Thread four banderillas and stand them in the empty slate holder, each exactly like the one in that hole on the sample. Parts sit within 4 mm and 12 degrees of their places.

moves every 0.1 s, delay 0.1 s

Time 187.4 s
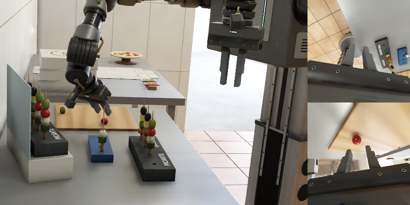C514 R466612647535575557415500553034e461512643 L546553510500600500409500542020e596459482

R502520504499500500497
R501513502
R501505501500500500500
R500501500500500500497
hold
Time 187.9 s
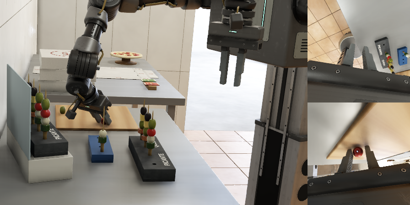C514 R467620648535574557415500553031e462519642 L546552510500600500409500542020e596459482

R500500500500500500497
hold
R500500500500500500497
hold
R500500500500500500497
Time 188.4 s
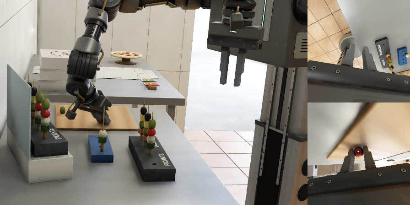C514 R467620648535574557415500553023e462519642 L546552510500600500409500542020e596459482

hold
R500500500500500500497
R500500500500500500497
R500500500500500500497
R500500500500500500497
hold
R500500500500500500497
hold
R500497501498500502500
R500491500494500504500
R500487500488501507500
R500488500483502510500
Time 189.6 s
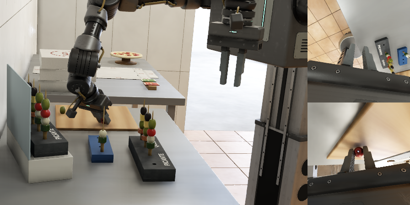C514 R467618648533577555415500552022e461516645 L546553510500600500409500542020e596459482

R500491500480502513500e486479567
R500493499478502514500e491488573
R499494499478503514500e496496573
R499494499478503514500e501499569
R499495499478503514500e505499563
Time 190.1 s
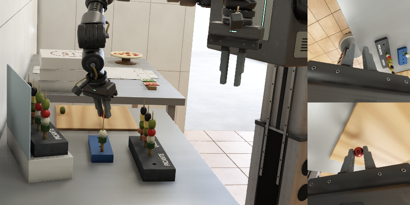C514 R467614648517595527416500555022e455508675 L546552510500600500409500542020e595459482

R499495498478503514500e509500561
R500496499479503515500
R500496499479503515500
R500497499479503515500
R499497499479503515500
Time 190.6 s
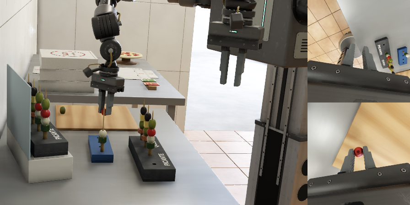C514 R466612647494599492419500559022e460509703 L546552510500600500409500542020e596459482

R500496499479502516500
R500496499479502516500
R500496500481502515500
R499497501483502513500
R498497501488502510500
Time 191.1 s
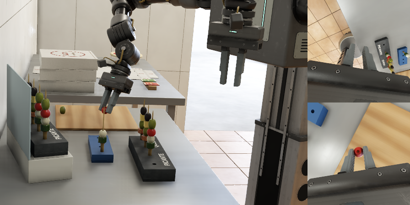C514 R466610647469587461422500563022e474518730 L546552510500600500409500542020e596459482

hold
hold
hold
hold
hold
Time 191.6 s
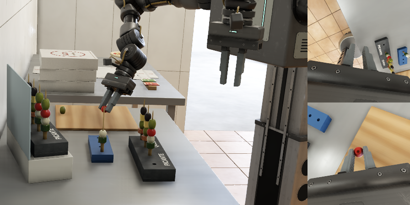C514 R466609647461579453423500564022e480521736 L546552510500600500409500542020e596459482

hold
R500492500
R500484499
R500473494
R503469487e491484493
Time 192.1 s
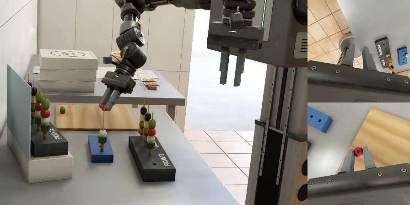C514 R466607647461579453423500564022e480520737 L545552510500600500409500542020e596459482

R504470473501500499500
R505475460502500498500
R505478449503500498500
R505480446503500498500e451467407
R506479445503500498500e459457397
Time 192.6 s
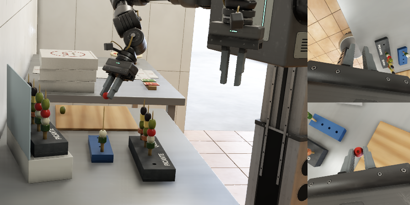C514 R468594633462580454423501564022e468512721 L546552510500600500409500542020e596459482

R506479445503500498500e472452395
R507478445504500498500e487456402
R507480446503500498500e498460411
R507482445503501498500e506466421
R507485445503501498500
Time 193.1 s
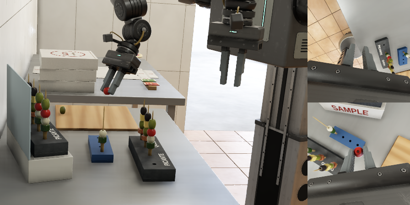C514 R470584607465583457423500563022e456493675 L546552510500600500409500542020e596459482

R507490448503500498500
R506494453502500498500
R505497464501500498500
R503498475
R502500488
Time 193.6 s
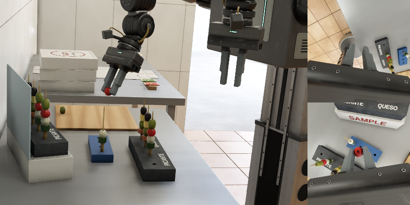C514 R473579583467586461423500564022e461485649 L546552510500600500409500542020e596459482

R501500495500500500500
hold
hold
hold
R498500493497503503500
R497501485495506506500
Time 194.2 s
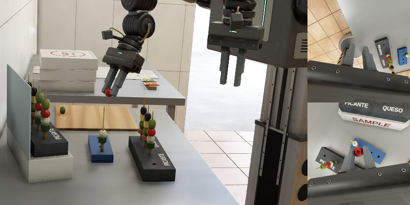C514 R474579580468586461423500564022e462485646 L546552510500600500409500542020e596459482

R495502477493509509500
R495502475492510511500
R496504478493509510500
R498507485495506507500
R498511494e507509484
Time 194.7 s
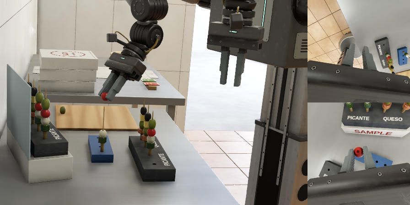C514 R472580571452577458432497573022e468488631 L546552510500600500409500542020e596459482

R499515499
R499520501
R500526501
R500531500
R501534500
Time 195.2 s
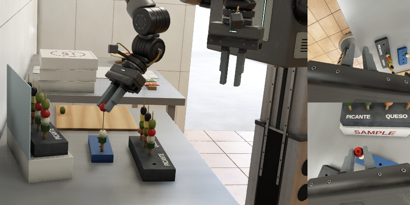C514 R471588569448575458434497575022e469495627 L546552510500600500409500542020e596459482

R501530500
R500522500
R500512500
hold
hold
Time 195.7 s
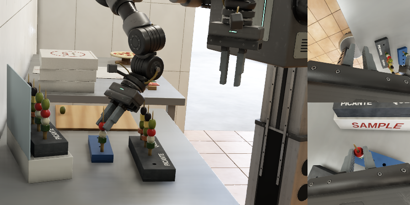C514 R471600569448575458434497575022e469506627 L545552510500600500409500542020e596459482

hold
R501499501500500500513
hold
R500500500
Re501497497
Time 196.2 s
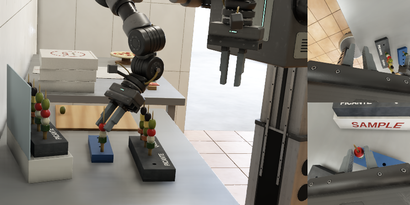C514 R471601569449575458434497575034e468506627 L546552510500600500409500542020e596459482

R501500501
R505495504
R509491509
R512484516
R512480522500500500496
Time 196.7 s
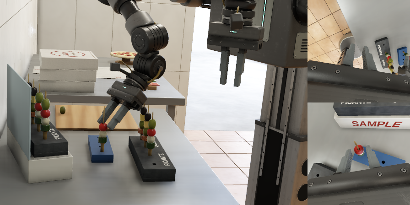C514 R474599571449575458434497575035e469504626 L546552510500600500409500542020e596459482

R501477525
R486476527501499499500
R470474533502498498500
R460474539502497497500
R456481548502497497500e473486597
